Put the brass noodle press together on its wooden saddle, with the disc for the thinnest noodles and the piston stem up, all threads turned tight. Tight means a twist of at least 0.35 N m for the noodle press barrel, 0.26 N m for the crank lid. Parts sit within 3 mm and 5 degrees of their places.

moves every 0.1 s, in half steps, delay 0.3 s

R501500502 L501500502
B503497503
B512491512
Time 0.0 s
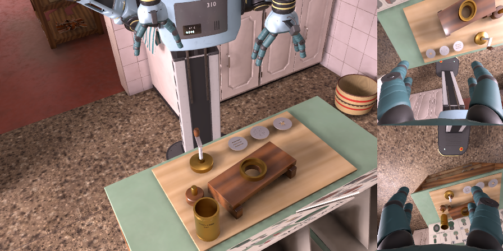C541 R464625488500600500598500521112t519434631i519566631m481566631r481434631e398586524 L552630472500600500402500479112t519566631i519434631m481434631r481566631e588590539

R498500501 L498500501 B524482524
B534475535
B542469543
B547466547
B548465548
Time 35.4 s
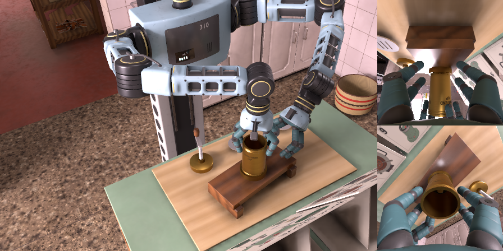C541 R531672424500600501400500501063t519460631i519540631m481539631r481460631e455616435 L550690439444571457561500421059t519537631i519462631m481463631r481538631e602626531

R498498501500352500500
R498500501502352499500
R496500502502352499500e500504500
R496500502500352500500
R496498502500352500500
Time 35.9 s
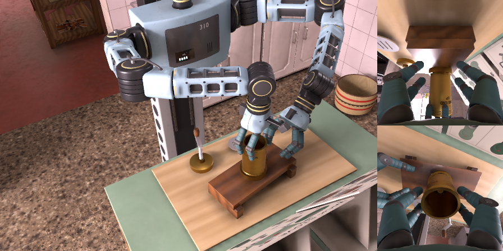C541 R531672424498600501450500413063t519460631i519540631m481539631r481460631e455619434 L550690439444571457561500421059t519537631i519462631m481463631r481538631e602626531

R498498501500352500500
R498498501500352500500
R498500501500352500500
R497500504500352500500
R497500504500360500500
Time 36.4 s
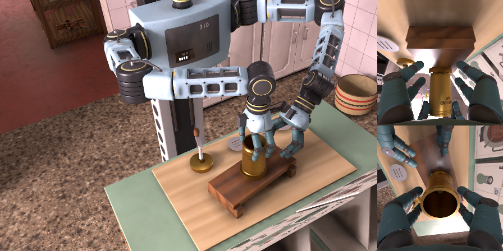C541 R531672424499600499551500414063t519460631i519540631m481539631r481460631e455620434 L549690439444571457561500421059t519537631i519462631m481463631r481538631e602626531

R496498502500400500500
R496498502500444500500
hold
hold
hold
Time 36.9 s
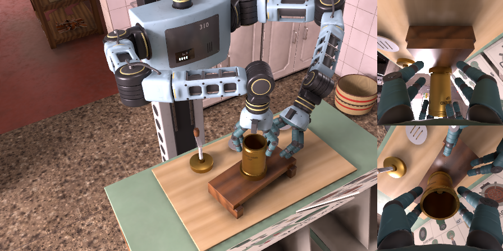C541 R531672424500600498598500480063t519460631i519540631m481539631r481460631e454621433 L549690439444571457561500421059t519537631i519462631m481463631r481538631e602626531

hold
Rt500505500i500495500m500495500r500505500
hold
Rt500505500i500495500m500495500r500505500
Rt500505500i500495500m500495500r500505500
Rt500499500i500495500m500500501r500501500
Rt500501500i500498500m500498500r500502500
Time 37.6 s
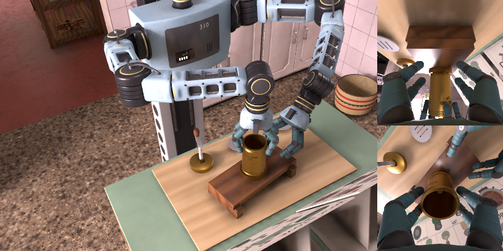C541 R531672424500600498599500483055t519464631i519536631m481536631r481464631e454621433 L549690439444571457561500421059t519537631i519462631m481463631r481538631e602626531

Rt500505499i500493499m500491499r500508499
R498500501t500511499i500487498m500484498r500515498
Rt500512498i500483497m500482497r500518497
hold
R498498501500526500500r500517497
R498498501500570500500i500484497
R498500501500612500500
R498500501500634500500e506490504
R498500501500644500500
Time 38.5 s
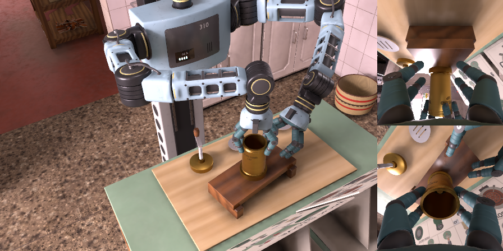C541 R531672424499600499595500470051t519467631i519533631m481534631r481466631e455621434 L549690439444571457561500421059t519537631i519462631m481463631r481538631e602626531

R498500501500646500500
R498500501500648500500
R498500501500648500500
R498500501499648498500
R498500501499648498500
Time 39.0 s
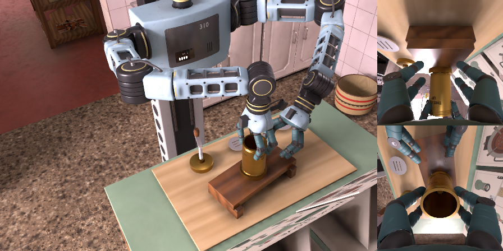C541 R531673424498600500527500404050t519467631i519533631m481535631r481466631e456619434 L549690439444571457561500421059t519537631i519462631m481463631r481538631e602625531

R498500501500648500500
R498500501500648500500
R498500501500648500500e499490503
R498500501500648500500
R496500502500648500500
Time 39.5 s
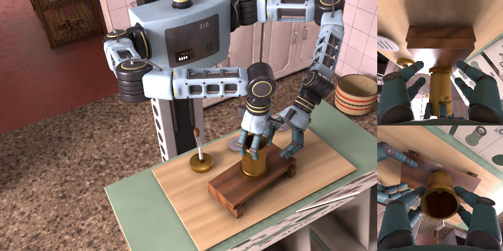C541 R531673424499600501429500429050t519467631i519533631m481535631r481466631e455618434 L549690439444571457561500421059t519537631i519462631m481463631r481538631e602625531

R498500501500648500500
R498500501500648500500
R498500501500648500500
R499500503498648501500e498482505
R499500503498650501500
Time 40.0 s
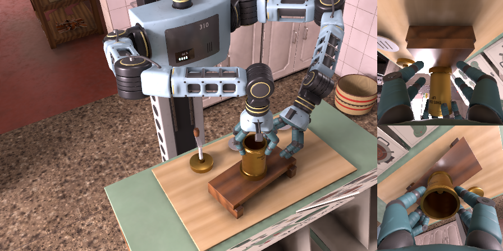C541 R530673423500600502403500526050t519467631i519533631m481535631r481466631e454616434 L549690439444571457561500421059t519537631i519462631m481463631r481538631e602626531

R499500503500648500500
R499500503500648500500
R499500503500648500500
R499500503500648500500
R499500503500648500500
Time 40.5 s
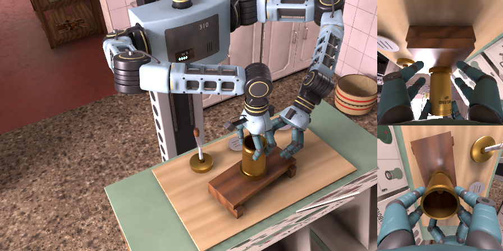C541 R530673424501600501475500597050t519467631i519533631m481535631r481466631e454613435 L549690439444571457561500421059t519537631i519462631m481463631r481538631e602626531

R499500503500648500500
R499500503500648500500e510478511
R499500503500648500500
R498500501500624500500
R498500501500580500500
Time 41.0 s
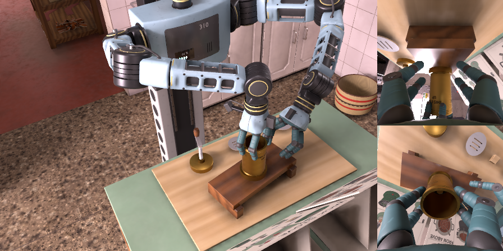C541 R530673424501600499572500570050t519467631i519533631m481534631r481466631e454609436 L549690439444571457561500421059t519537631i519462631m481463631r481538631e602626531

hold
hold
hold
hold
Rt500507499i500488498m500487498r500512498
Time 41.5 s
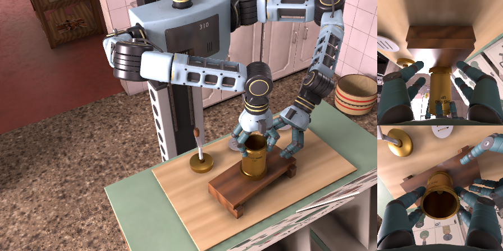C541 R530673424501600499598500521050t519467631i519533631m481535631r481466631e455607438 L549690439444571457561500421059t519537631i519462631m481463631r481538631e602626531

R498498501500498500500t500503500i500496500m500495500r500504500
Rt500499500i500501500m500501500r500499500
R498498501500490500500t500497500i500503500m500503500r500497500
R498500501500454500500t500495500i500505500m500505500r500496500
R498500501500410500500
R498500501500376500500m500502500
R498500501500360500500i500502500
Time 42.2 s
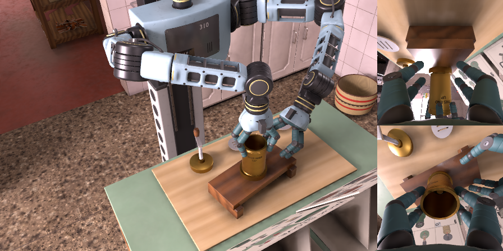C541 R531673424500600499597500525055t519464631i519535631m481537631r481463631e455607438 L549690439444571457561500421059t519537631i519462631m481463631r481538631e602626531

R496500502500354500500
R496498502500352500500
R498498501500352500500
R498500501500352500500
R498500501499352498500
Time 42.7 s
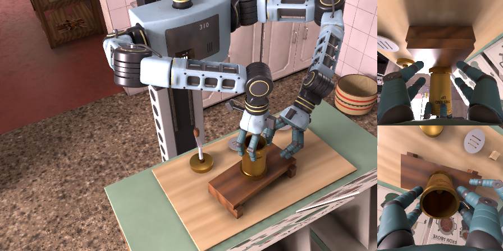C541 R531673424501600500542500591062t519461631i519539631m481539631r481461631e454611436 L549690439444571457561500421059t519537631i519462631m481463631r481538631e602626531

R498500501499352498500
R496500502500352500500t499500500
R498498501500352500500e504510500
R496500502500352500500
R498498501500352500500
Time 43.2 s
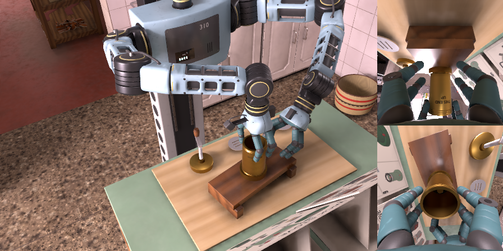C541 R531673424501600501442500581062t519461631i519539631m481539631r481461631e454615435 L550690439444571457561500421059t519537631i519462631m481463631r481538631e602626531

R498498501500352500500
R498498501500352500500
R496500502500352500500
R496500502499352498500
R496500502500352500500
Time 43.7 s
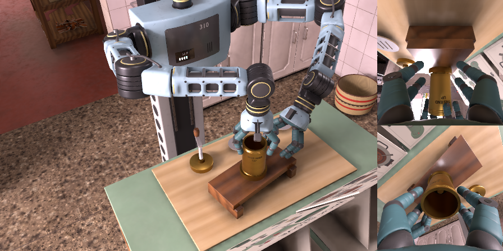C541 R531673424499600502401499490062t518461631i519539631m481539631r481461631e455617434 L549690439444571457561500421059t519537631i519462631m481463631r481538631e602626531

R498498501500352500500
R499498503500352500500
R499498503502352499500
R496498502500352500500
R496500502500352500500e500502500
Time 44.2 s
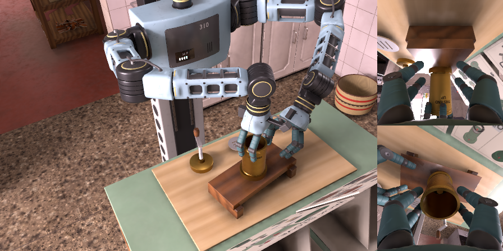C541 R531673424498600500460500409062t518461631i519539631m481539631r481461631e455619434 L549690439444571457561500421059t519537631i519462631m481463631r481538631e602626531

R496500502500352500500
R498500501500352500500
R498498501500352500500
R496500502500360500500
R496498502500400500500
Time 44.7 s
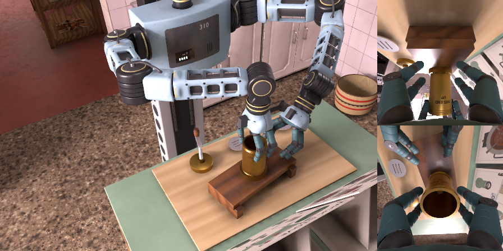C541 R531673424499600499559500420062t518461631i519539631m481539631r481461631e455620434 L549690439444571457561500421059t519537631i519462631m481463631r481538631e602626531

R496500502500444500500
hold
hold
R498498501
hold
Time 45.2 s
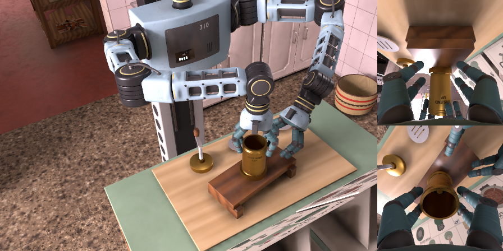C541 R531673424500600498598500482062t518461631i519539631m481539631r481461631e454621433 L549690439444571457561500421059t519537631i519462631m481463631r481538631e602626531

hold
Rt500505500i500495500m500495500r500505500
hold
Rt500505500
Rt500499500i500495500m500495500r500500499
Ri500499500m500500499r500499500
Rt500505499i500494499m500493499r500507499
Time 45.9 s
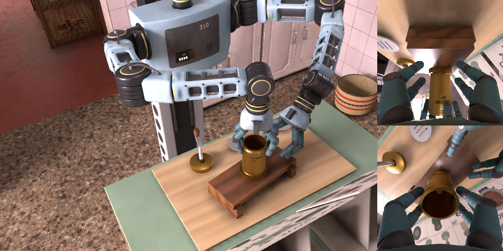C541 R531673424500600498599500483056t518464631i519536631m481536631r481464631e454621433 L549690439444571457561500421059t519537631i519462631m481463631r481538631e602626531

Rt500511499i500488498m500488498r500515498
Rt500514498i500483497m500483497r500520497
R498498501500526500500r500518497
R498498501500570500500
R498498501500612500500m500483497
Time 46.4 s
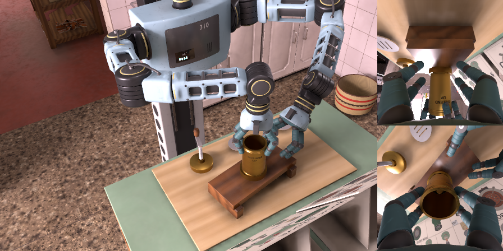C541 R531673424500600499599500483052t518465631i519533631m481534631r481466631e454621433 L549690439444571457561500421059t519537631i519462631m481463631r481538631e602626531

R498498501500634500500
R498498501500644500500
R498498501500646500500e506490504
R498498501500648500500
R498498501500648500500
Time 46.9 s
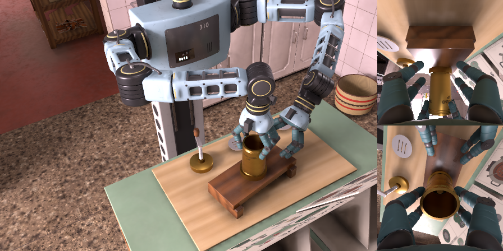C541 R531673424499600499564500423052t518465631i519533631m481534631r481466631e455621434 L549690439444571457561500421059t519537631i519462631m481463631r481538631e602626531

R496498502500648500500
R498498501500648500500
R498498501500648500500
R499498503500648500500
R497500504500648500500
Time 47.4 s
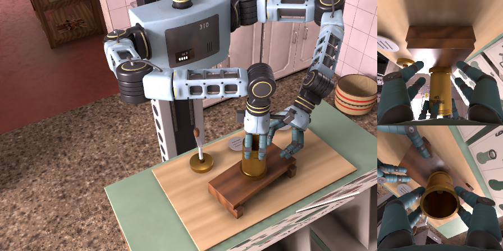C541 R530673424498600501465500406052t518466631i519533631m481534631r481466631e455619434 L549690439444571457561500421059t519537631i519462631m481463631r481538631e602626531

R497500504498648501500e499486503
R497498504498648501500
R499498503500648500500
R499498503499648498500
R499500503500648500500
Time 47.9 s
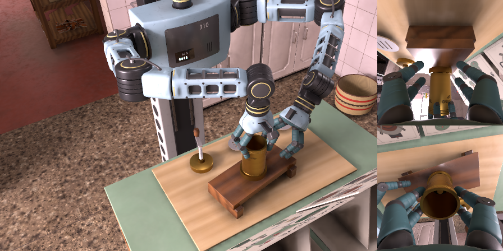C541 R530673424499600502401500484052t519466631i519533631m481534631r481466631e455617434 L549690438444571457561500421059t519537631i519462631m481463631r481538631e602626531

R499500503500648500500
R499498503500648500500
R499498503500648500500
R499500503500650500500e505482506
R499500503500650500500
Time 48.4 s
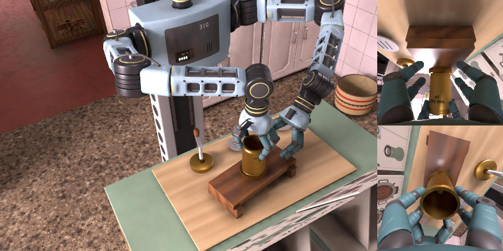C541 R530673424501600501437500578052t519466631i519533631m481534631r481466631e454615435 L549690438444571457561500421059t519537631i519462631m481463631r481538631e602626531

R499498503498648501500
R499498503500648500500
R498498501500648500500
R498500501500648500500
R498500501500648500500
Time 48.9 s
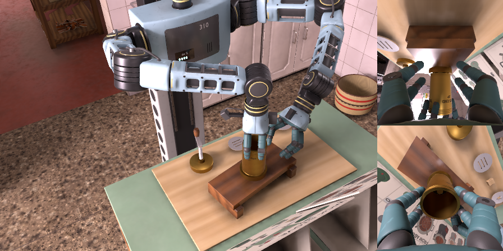C541 R531673424501600500537500593052t519466631i519533631m481534631r481466631e454611436 L549690438444571457561500421059t519537631i519462631m481463631r481538631e602626531

R498500501500624500500
R498498501500578500500
hold
hold
hold
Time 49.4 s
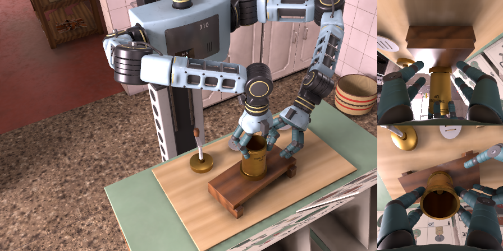C541 R531673424500600499596500526052t519466631i519533631m481534631r481466631e455608437 L549690439444571457561500421059t519537631i519462631m481463631r481538631e602626531

hold
Rt500508499i500487498m500487498r500512498
Rt500503500i500496500m500496500r500504500
Rt500499500i500501500m500501500r500499500
R498498501500492500500t500497500i500503500m500503500r500497500
R498500501500456500500t500496500i500504500m500504500r500496500
R498500501500416500500
R496500502500384500500
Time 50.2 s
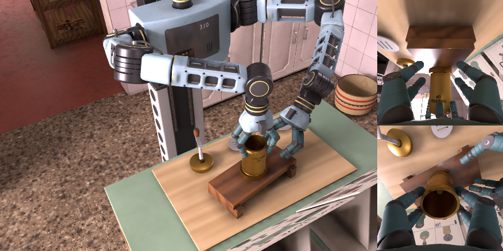C541 R531673424500600499597500523056t519464631i519535631m481536631r481464631e455608437 L549690439444571457561500421059t519537631i519462631m481463631r481538631e602626531

R496498502500368500500i500502500m500502500r500498500
R496498502500362500500
R496498502500362500500e498512496
R496498502500362500500
R497500504500362500500
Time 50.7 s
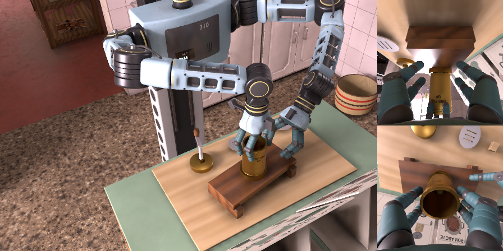C541 R531673424501600500556500583062t519461631i519538631m481539631r481461631e454611436 L549690439444571457561500421059t519537631i519462631m481463631r481538631e602626531

R499500503499360498500
R498500501499360498500 L498500501
R498498501500360500500 L498508501
R496498502500360500500 L497518499
R498498501500362500500 L498520501
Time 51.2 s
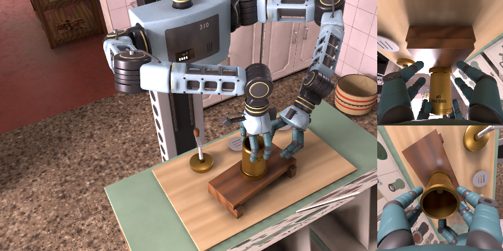C541 R531673424501600501461500592062t519461631i519539631m481539631r481461631e454614435 L550690439444571457561500421059t519537631i519462631m481463631r481538631e602626531

R496500502500368500500 L498518501
R498498501499404498500
Lt500500501
L498510501
R500500500500494500500
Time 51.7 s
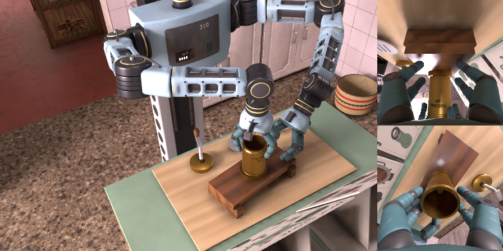C541 R530673424500600502403500524062t519461631i519539631m481539631r481461631e455617434 L550692438444570457561500421059t519537630i519463631m481463631r481538631e602627530

hold
hold
R497500499 Li500501500
Rt500505500i500495500m500495500r500505500 Li500502501
hold
Rt500505500r500505500
